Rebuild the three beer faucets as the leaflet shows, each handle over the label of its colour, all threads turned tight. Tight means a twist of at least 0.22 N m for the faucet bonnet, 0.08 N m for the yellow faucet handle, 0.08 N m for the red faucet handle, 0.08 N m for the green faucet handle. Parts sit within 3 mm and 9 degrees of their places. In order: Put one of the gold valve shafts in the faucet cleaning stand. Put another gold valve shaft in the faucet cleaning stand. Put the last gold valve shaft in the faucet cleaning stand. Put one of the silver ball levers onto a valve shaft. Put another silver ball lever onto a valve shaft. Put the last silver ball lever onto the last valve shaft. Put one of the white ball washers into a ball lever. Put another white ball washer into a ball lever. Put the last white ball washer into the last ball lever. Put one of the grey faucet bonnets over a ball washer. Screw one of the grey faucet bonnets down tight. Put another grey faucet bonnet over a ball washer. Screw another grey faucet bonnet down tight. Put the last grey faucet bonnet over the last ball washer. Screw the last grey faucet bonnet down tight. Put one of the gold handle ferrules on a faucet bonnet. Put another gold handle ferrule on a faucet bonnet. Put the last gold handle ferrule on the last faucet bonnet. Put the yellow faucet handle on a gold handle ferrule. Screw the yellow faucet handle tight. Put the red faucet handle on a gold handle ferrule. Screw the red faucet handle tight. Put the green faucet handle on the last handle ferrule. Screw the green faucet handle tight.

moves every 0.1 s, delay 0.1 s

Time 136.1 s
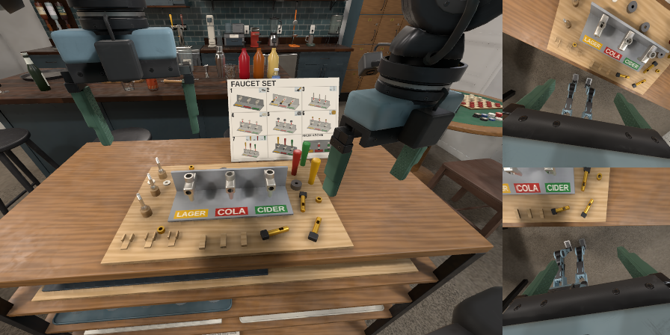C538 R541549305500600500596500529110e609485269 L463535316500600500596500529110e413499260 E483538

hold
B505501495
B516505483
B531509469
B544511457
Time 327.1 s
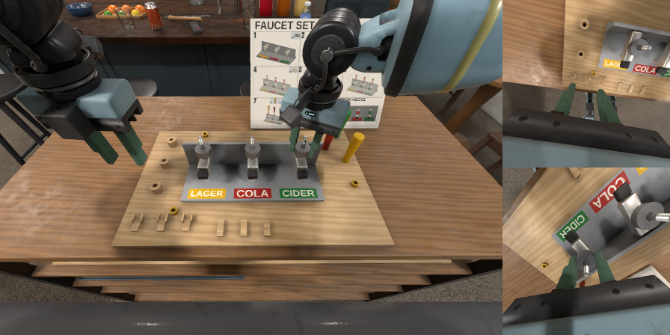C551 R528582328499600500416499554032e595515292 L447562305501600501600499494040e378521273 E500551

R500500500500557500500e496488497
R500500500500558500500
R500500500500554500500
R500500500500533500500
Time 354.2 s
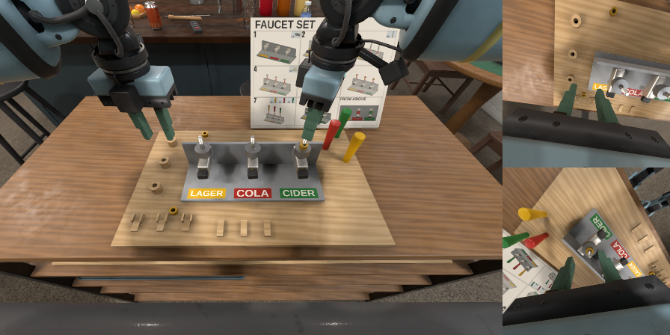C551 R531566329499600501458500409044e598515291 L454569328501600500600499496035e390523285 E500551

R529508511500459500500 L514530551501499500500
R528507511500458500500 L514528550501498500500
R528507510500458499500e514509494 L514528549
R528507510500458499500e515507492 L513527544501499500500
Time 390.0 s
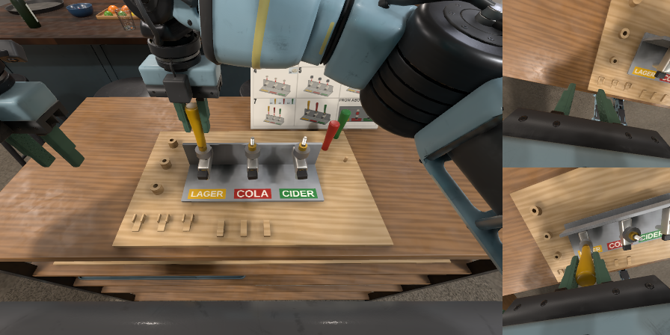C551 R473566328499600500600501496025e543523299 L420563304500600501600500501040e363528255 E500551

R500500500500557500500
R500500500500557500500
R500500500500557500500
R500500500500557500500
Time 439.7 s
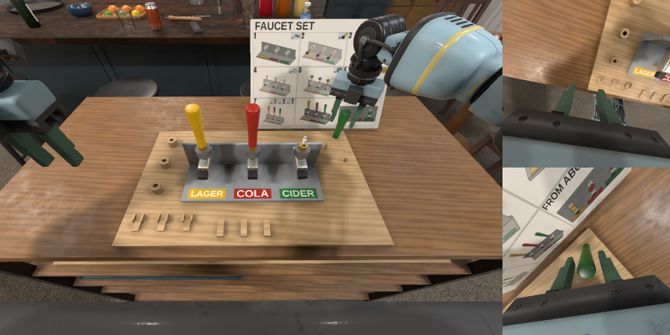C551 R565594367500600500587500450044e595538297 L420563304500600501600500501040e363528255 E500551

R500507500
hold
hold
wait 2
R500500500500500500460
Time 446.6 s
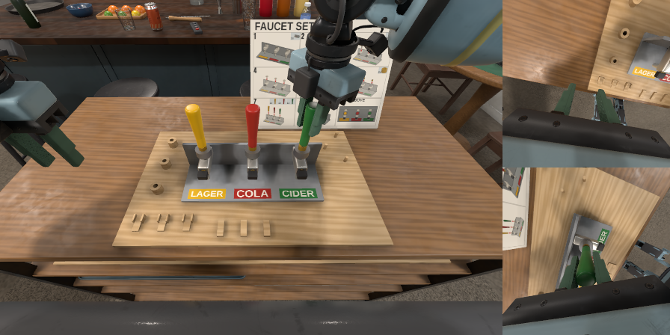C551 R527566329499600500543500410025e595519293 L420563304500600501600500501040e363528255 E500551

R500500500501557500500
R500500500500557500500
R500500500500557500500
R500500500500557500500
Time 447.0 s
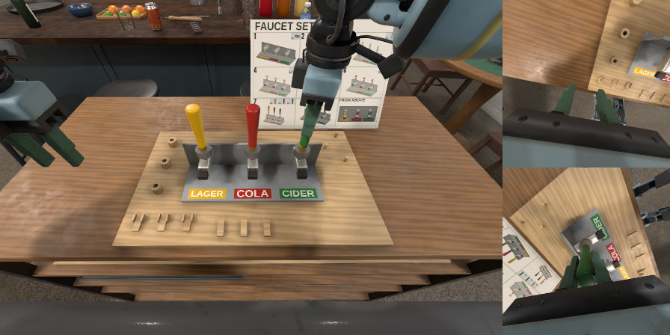C551 R527566329499600500459500409025e595515292 L420563304500600501600500501040e363528255 E500551

R500500500500557500500e500490496
R500500500500557500500
R500500500500557500500
R500500500500557500500e498489496
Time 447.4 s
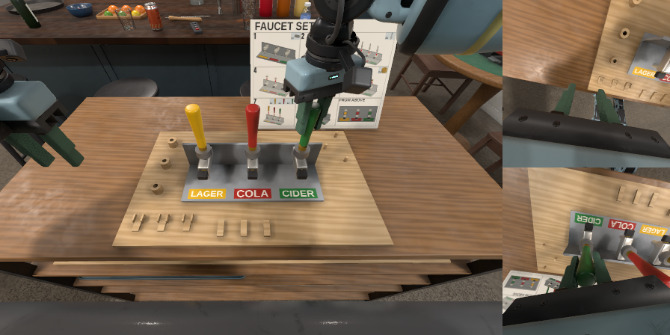C551 R527566329499600500404499472025e595512291 L420563304500600501600500501040e363528255 E500551

R500500500500557500500
R500500499500556500500
R500500500500556500500
R500500500500557500500e496487495
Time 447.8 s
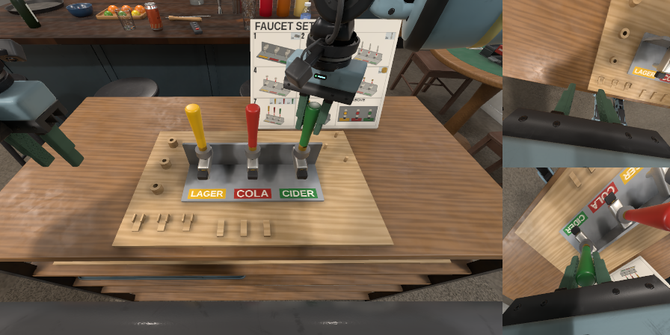C551 R528566328499600500416499555025e594507289 L420563304500600501600500501040e363528255 E500551

R500500500500557500500
R500500500500557500500
R500500500500553500500
R500500500500533500500
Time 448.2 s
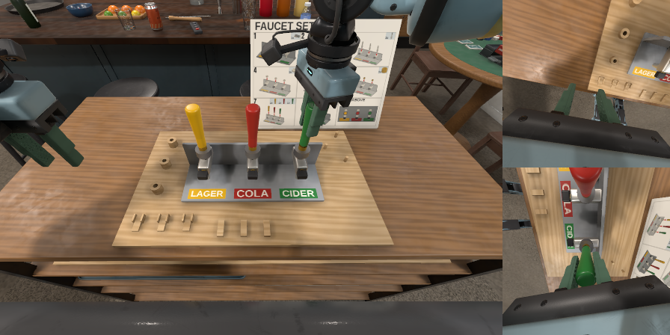C551 R528566329499600500477500597025e592502287 L420563304500600501600500501040e363528255 E500551

R500500500500508500511
R500500500500478500500
R500500500500454500500e503508504
R500500500500445500500
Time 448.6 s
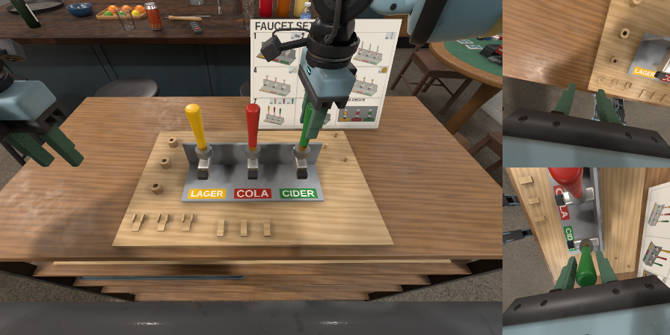C551 R528566328499600500481500598036e592502287 L420563304500600501600500501040e363528255 E500551

R500500500500443500500
R500501500500442500500
R500500500500442500500e501509504
R500500500500443499500
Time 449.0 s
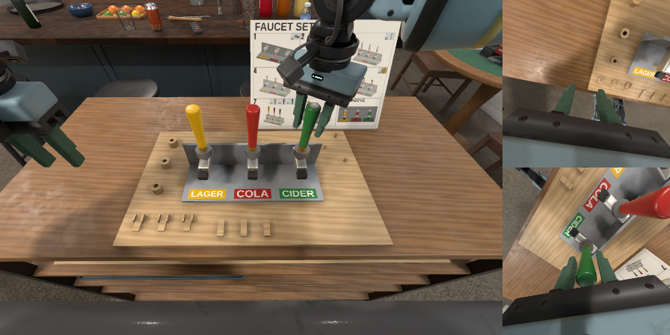C551 R527566329499600500413499549036e594507289 L420563304500600501600500501040e363528255 E500551

R500500500500443500500
R500500500500443500500
R500500500500443500500e501508503
R500500500500443500500
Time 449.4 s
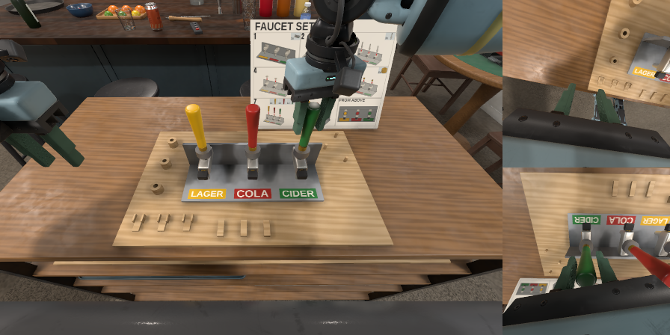C551 R527566328499600501406500465036e595512291 L420563304500600501600500501040e363528255 E500551

R500500500500442500500
R500501500500442500500
R500501500500443500500e501507502
R500500500500443499500
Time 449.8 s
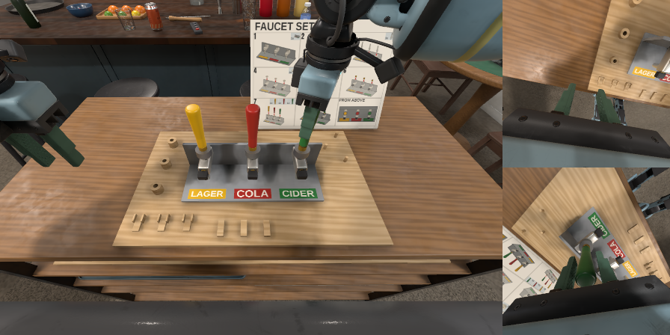C551 R528566329499600501467500406036e595516292 L420563304500600501600500501040e363528255 E500551

R500499500500443499500
R500500500499442500500
R500500500499442500500e499505502
R500500500500443500500
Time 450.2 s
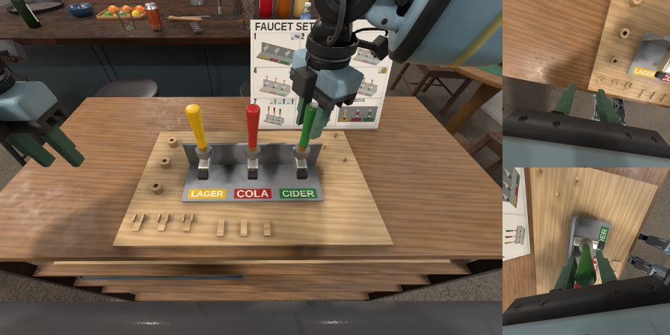C551 R528566329499600500551500414036e596519293 L420563304500600501600500501040e363528255 E500551

R499500500500443500500
R500501500500443500500
R500500500500443500500e500505502
R500500500500442500500
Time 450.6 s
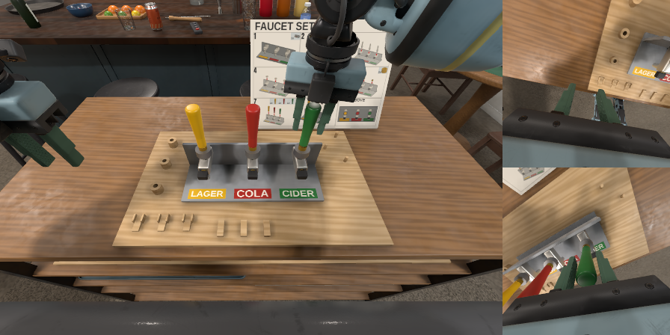C551 R528566328499600500599501484036e596522294 L420563304500600501600500501040e363528255 E500551

R500500500500442499500
R500500500500443499500
R500500500500447500483e499502501
R500500500500467500500
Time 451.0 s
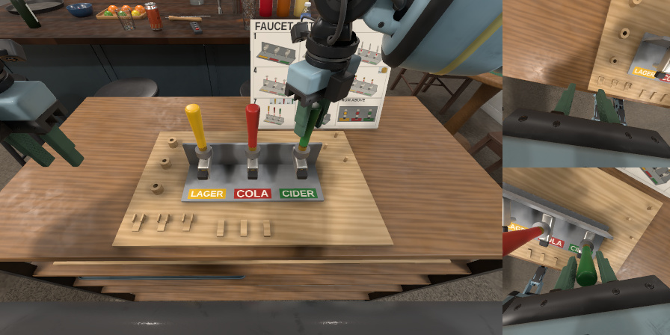C551 R527566328499600501576500565036e595525295 L420563304500600501600500501040e363528255 E500551

R500500500500488500500
hold
hold
R500500500500500500492
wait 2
R500500500500525500500
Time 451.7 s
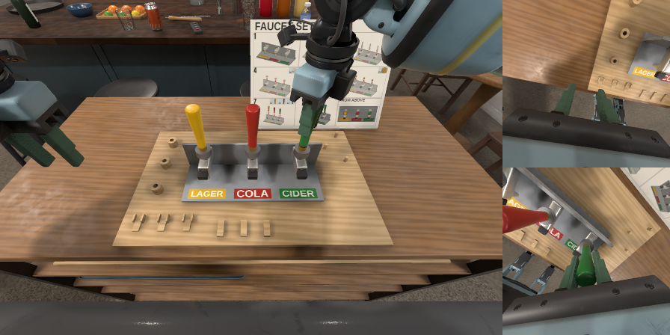C551 R527566329499600501561500579025e595525295 L420563304500600501600500501040e363528255 E500551

R500500500500549500500
R500500500500557500500
R500500500500557500500e501492498
R500500500500557500500
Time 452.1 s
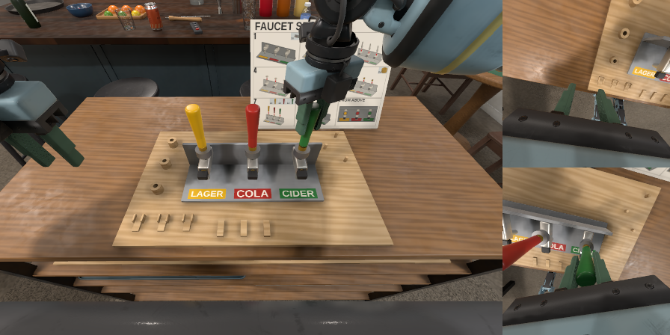C551 R527566329499600501590500543025e595524295 L420563304500600501600500501040e363528255 E500551

R500500500500558500500
R500500500500558500500
R500500500500557500500e500493498
R500500500500557501500
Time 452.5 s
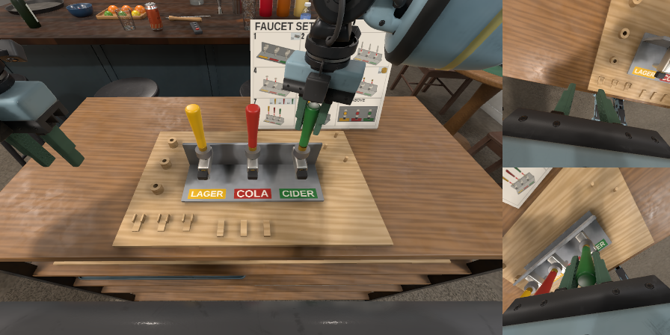C551 R527566329500600500585500448025e595521294 L420563304500600501600500501040e363528255 E500551

R500500500501557501500
R500500499501557500500e501492497
R500500500500558500500
R500500500500558500500e499490497
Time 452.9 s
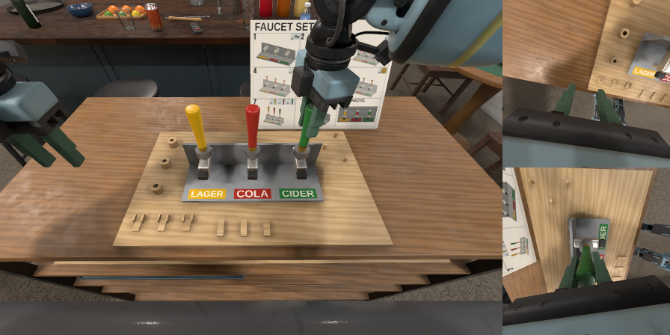C551 R527566329499600501515501401025e595518293 L420563304500600501600500501040e363528255 E500551

R500500500500557500500
R500500500500557500500
R500500500500558500500
R500500500500557500500e499489496
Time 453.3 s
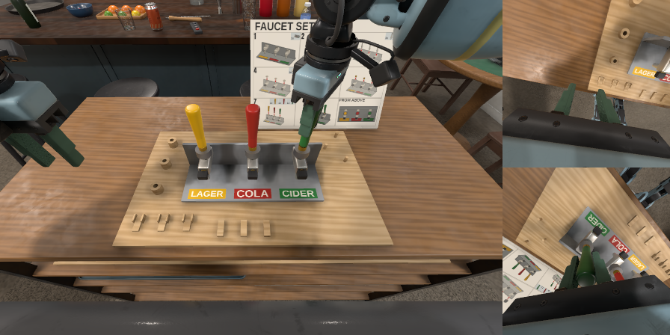C551 R528566329499600500434500425025e595514292 L420563304500600501600500501040e363528255 E500551

R500500500501557500500
R500500500501557500500
R500500500500558500500
R500500500500558500500e497488496
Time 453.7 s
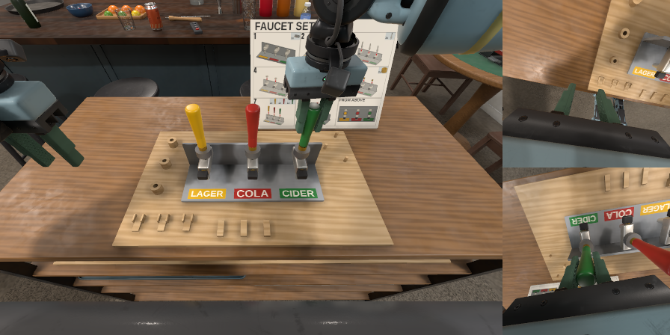C551 R528566329499600501400499502025e595510291 L420563304500600501600500501040e363528256 E500551

R500500500500557500500
R500500500500557500500
R500500500500557500500
R500500500501558500500e496486494
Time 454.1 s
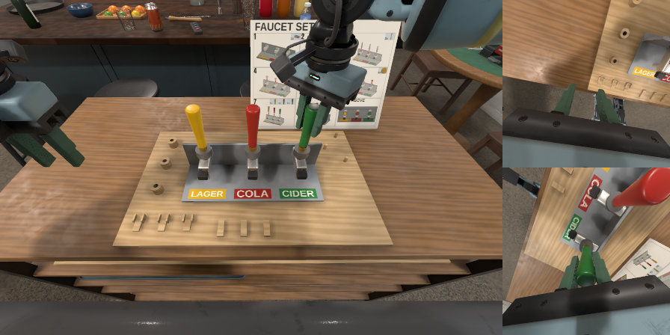C551 R528566329499600500438500578025e593506289 L420563304500600501600500501040e363528256 E500551

R500500500501554500500
R500500500500533500500
R500500500500508500511
R500500500500478500500
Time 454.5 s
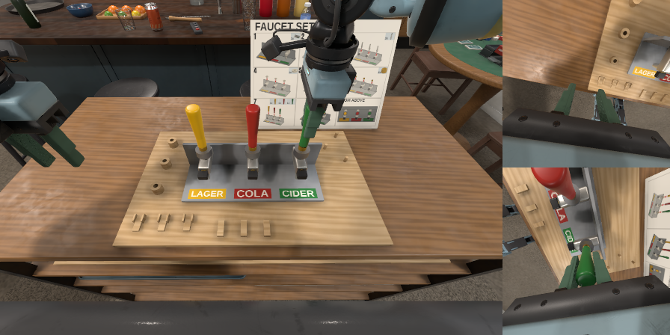C551 R528566329499600501503499600025e592501287 L420563304500600501600500501040e363528256 E500551

R500500500500454500500
R500500500500444500500e503511505
R500500500500442500500
R500500500500442500500
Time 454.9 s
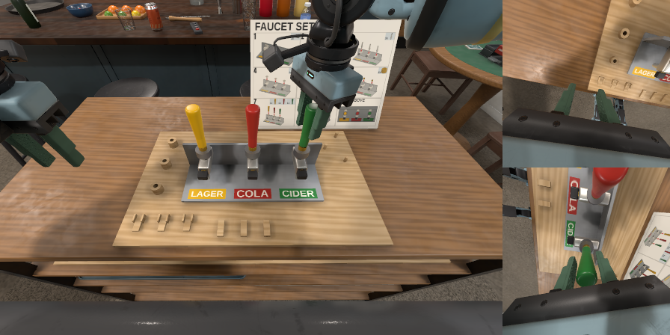C551 R527566328499600500451499587036e593505288 L420563304500600501600500501040e363528255 E500551

R500500500500442500500
R500500501500443500500e502509503
R500501500500443499500
R500500500500443499500
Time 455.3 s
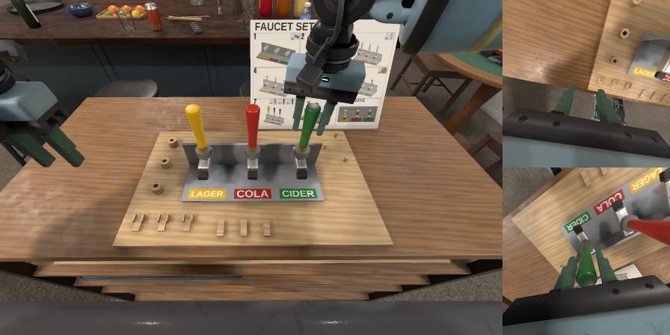C551 R527566329499600500402499518036e595510290 L420563304500600501600500501040e363528255 E500551

R500500500500443500500
R500500500500443500500e502507502
R500500500499443500500
R499500500499442500500
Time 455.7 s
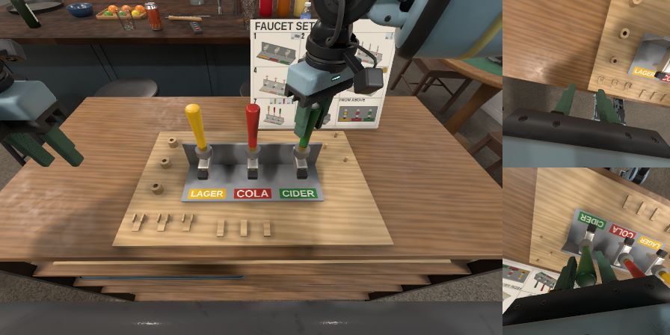C551 R528566328499600501416500445036e595514292 L420563304500600501600500501040e363528255 E500551

R500501500500442500500
R500500500500443500500e502506501
R500500500500443500500
R500500500500442500500
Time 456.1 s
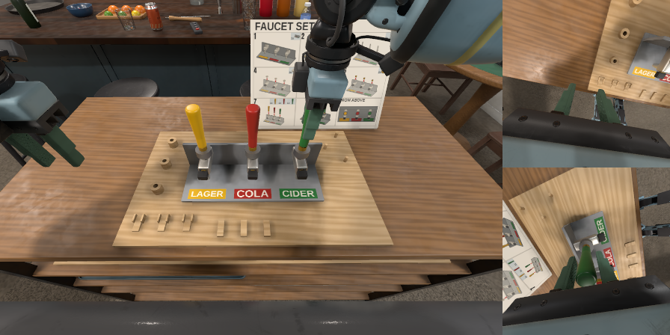C551 R528566329499600500499500400036e595518293 L420563304500600501600500501040e363528255 E500551

R500500500500442500500
R500500500500443500500e499505502
R500501500500443499500
R500500500500443500500
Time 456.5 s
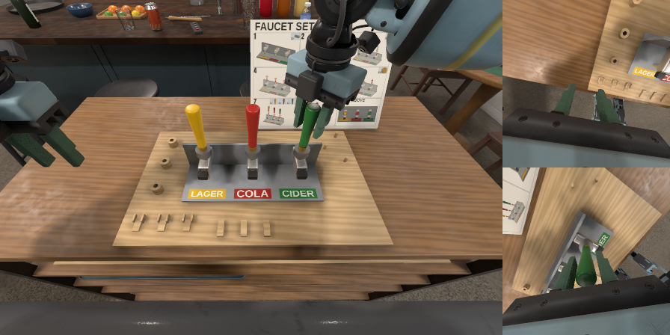C551 R527566329499600500576501435036e596521294 L420563304500600501600500501040e363528255 E500551

R500500500499442500500
R500500500500442500500e500504501
R500500500500443500500
R500500500500443499500
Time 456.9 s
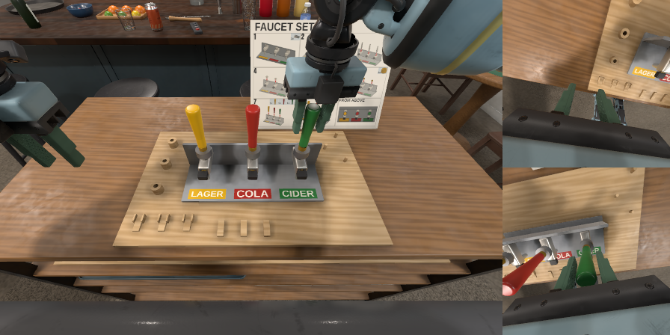C551 R528566329499600500600501507036e596524295 L420563304500600501600500501040e363528255 E500551

R500500500500447499483
R499500500500466500500
R500500500500488500500
hold
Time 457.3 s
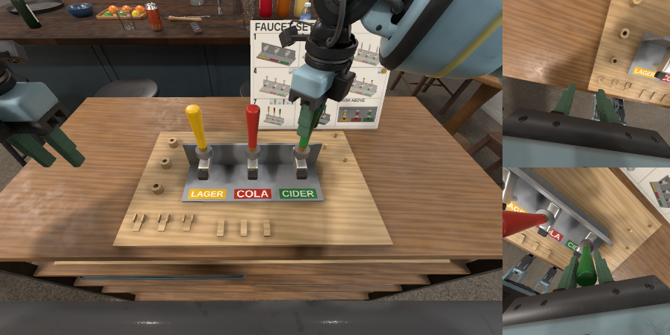C551 R527566329499600500562500578026e595527295 L420563304500600501600500501040e363528256 E500551

hold
R500501500500500500492
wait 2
R500501500500525500500e500494499
R500501500500549500500
R500501500500557500500
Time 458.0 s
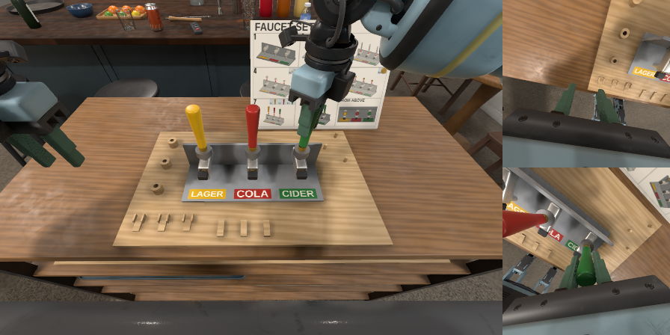C551 R527566329499600500565500576025e595525295 L420563304500600501600500501040e363529256 E500551

R500501500500557500500
R500501500500557500500e501493498
R500501500500558500500
R500501500500558500500
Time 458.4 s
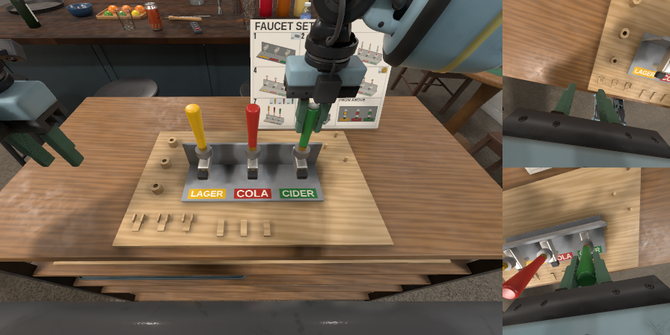C551 R527566329500600500600500501025e595523294 L420563304500600501600500501040e363528255 E500551

R500501500500557501500
R500501500500557501500e502493497
R500501500500557500500
R500501500500557500500
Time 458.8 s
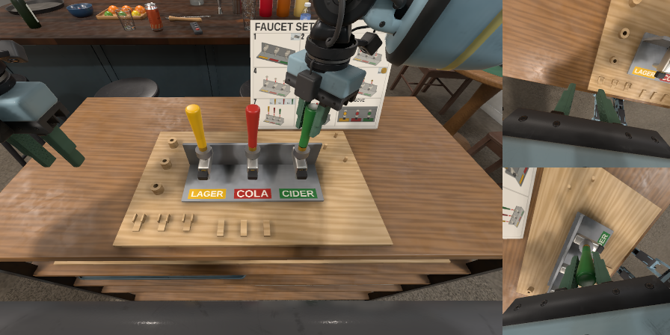C551 R527566329499600500564501424025e595520294 L420563304500600501600500501040e363528256 E500551

R500501500500557500500e500491497
R500501500500558500500
R500501500500558500500
R500501499500557500500
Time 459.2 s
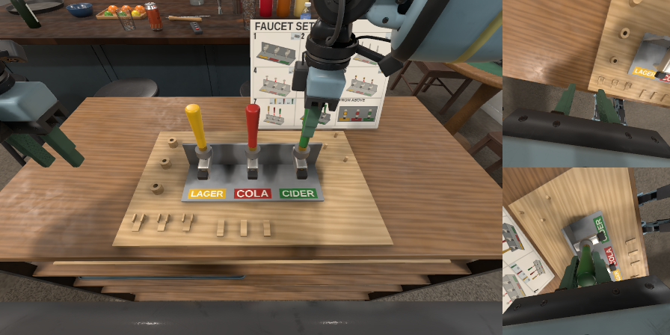C551 R527566329499600500472500404025e595516293 L420563304500600501600500501040e363528255 E500551

R500501499500557500500e498489497
R500501500500557500500
R499501500500558500500
R500501500500558500500
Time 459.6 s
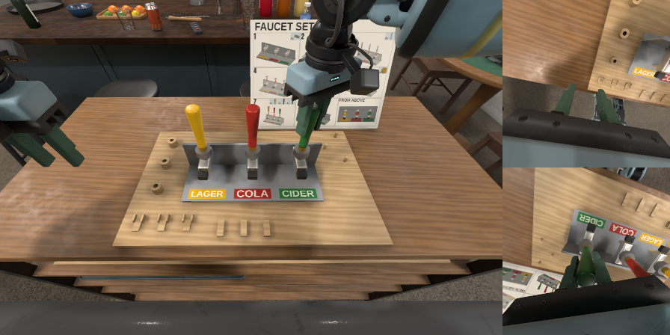C551 R528566329499600500409500460025e595512291 L420563304500600501600500501040e363528256 E500551

R500501500500557500500
R500501500500557500500e498488495
R500501500500557500500
R500501500501557500500
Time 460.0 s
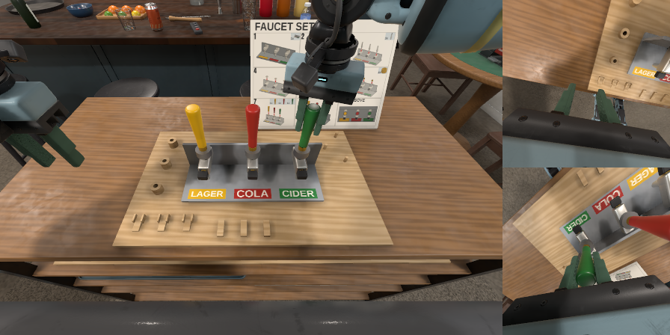C551 R528566329499600500410499545025e594508290 L420563304500600501600500501040e363528255 E500551

R500501500501558500500
R500501501500558500500
R500501501500553500500e495487495
R500501500500533500500
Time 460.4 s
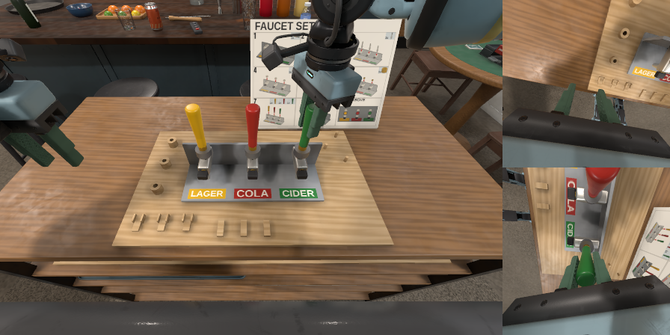C551 R527566328499600500477500597025e593503288 L420563304500600501600500501040e363528256 E500551

R500501500501508500511
R500501500500480500500
R500501500500457500500
R500499501500448500500
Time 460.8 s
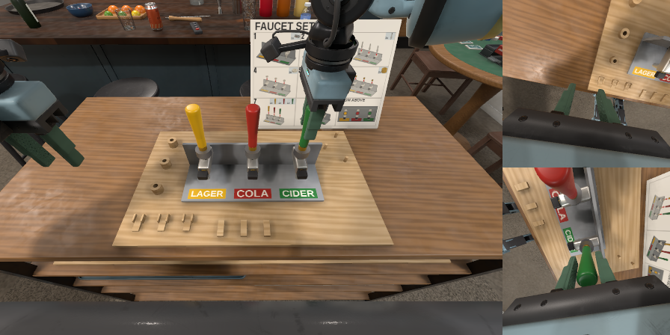C551 R527566328499600501500499600033e592502288 L420563304500600501600500501040e363528256 E500551

R500499500500447500500
R500500500500447500500e502509504
R500500500500447500500
R500500501500447500500
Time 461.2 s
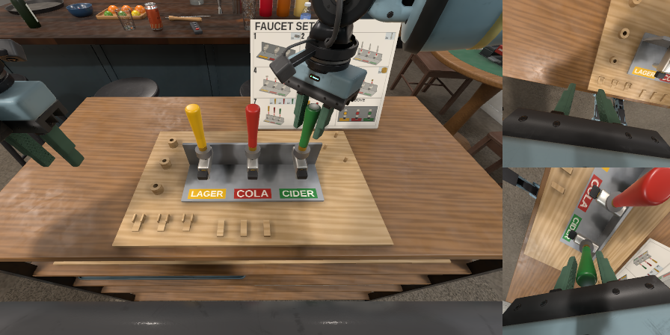C551 R527566328499600500430499572036e594507289 L420563304500600501600500501040e363528255 E500551

R500501500500447500500
R500500500500447500500e501508503
R500500500500447500500
R500500500500447500500
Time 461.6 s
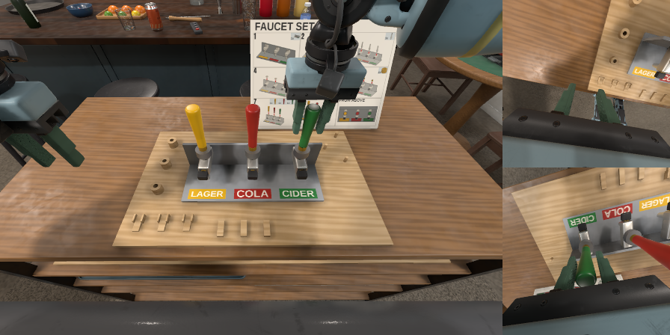C551 R527567329499600500400499499036e595512291 L420563304500600501600500501040e363528255 E500551

R500500500500447500500
R500500500500447499500e501507502
R500500500500447499500
R499500500500447500500
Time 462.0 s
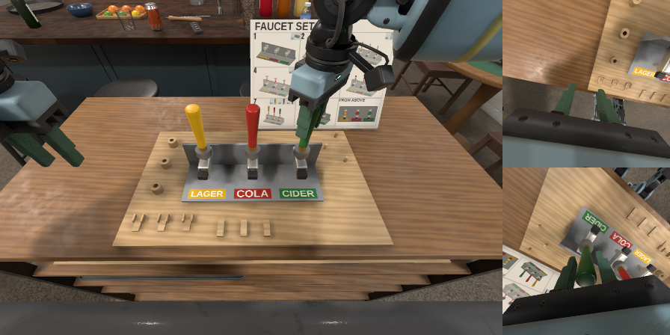C551 R528566329499600501440500420036e595515292 L420563304500600501600500501040e363528255 E500551

R500501500499451500483e500506502
R500500500499470500500
R500500500500489500500
hold
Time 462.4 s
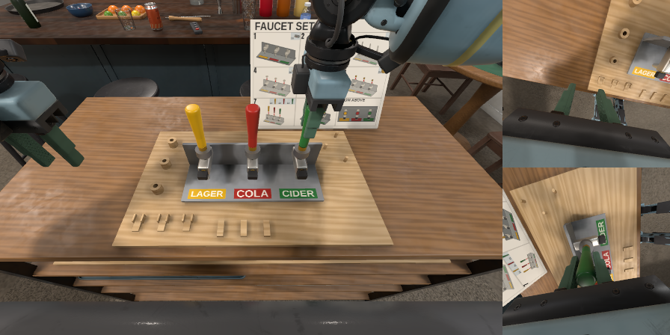C551 R528566329500600500499500400026e595518293 L420563304500600501600500501040e363528255 E500551

hold
R500500500500501500492
hold
hold
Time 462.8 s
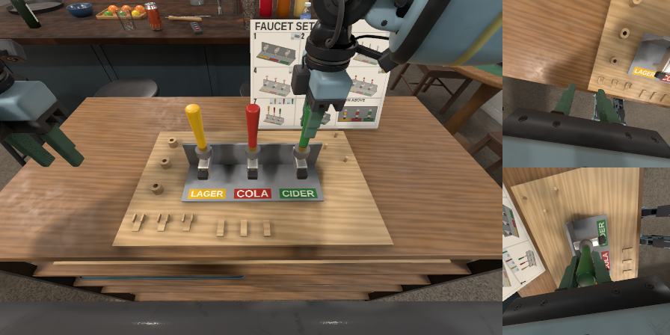C551 R528567329499600500503500400025e595518293 L420563304500600501600500501040e363528255 E500551

hold
R500500500500522500500
R500500500500545500500
R500500500500553500500e499490497
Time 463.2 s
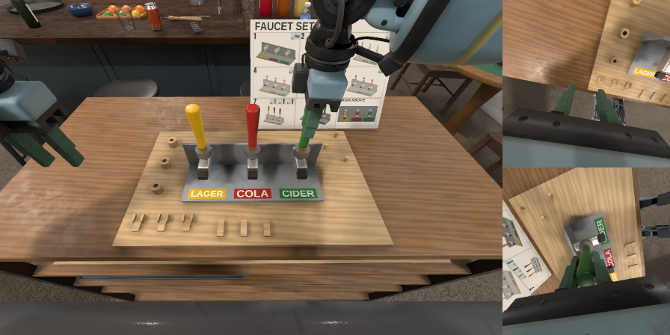C551 R528567329499600500490500401025e595518293 L420563304500600501600500501040e363528255 E500551

R500500500500553500500
R500500500501554500500
R500500500501554500500
R500500500500553500500
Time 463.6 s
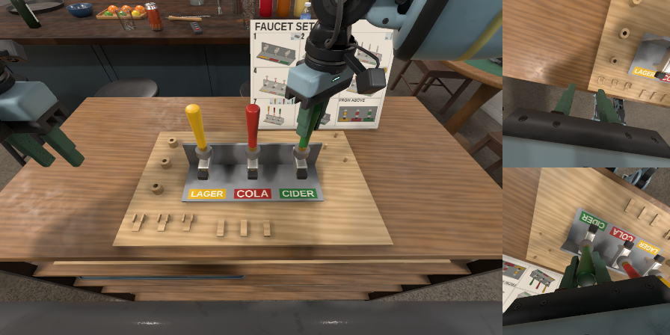C551 R528567329500600500415500448025e595514292 L420563304500600501600500501040e363528255 E500551

R500500500500553500500e498488496
R500500500500554500500
R500500500501554500500
R500500500500553500500
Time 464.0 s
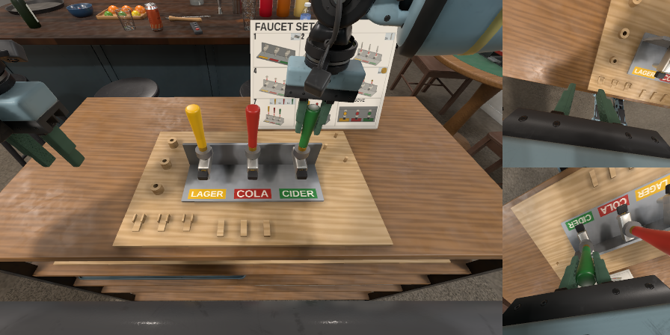C551 R528567329499600500403499526025e594510291 L420563304500600501600500501040e363528256 E500551

R500500500500553500500
R500500500500554500500e496488496
R500500500500498500500
hold
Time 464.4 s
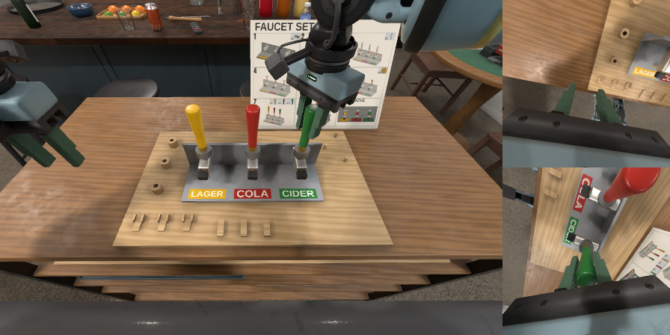C551 R527567329499600500442499581025e593506289 L420563304500600501600500501040e363528256 E500551

hold
hold
hold
R500500500500497500500
R500500500500495500500
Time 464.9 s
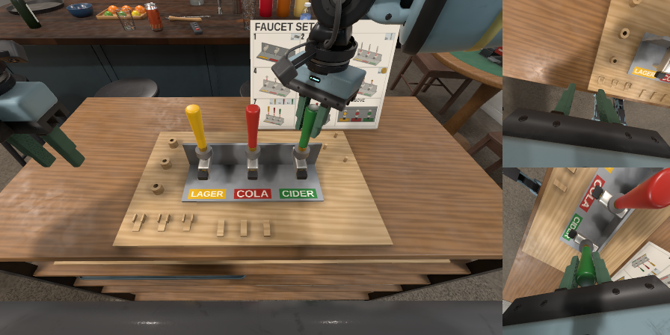C551 R528567329499600500427499568025e594508290 L420563304500600501600500501040e363528256 E500551

R500500500500494500500
R500500500500495500516
R500500500500497500500
hold
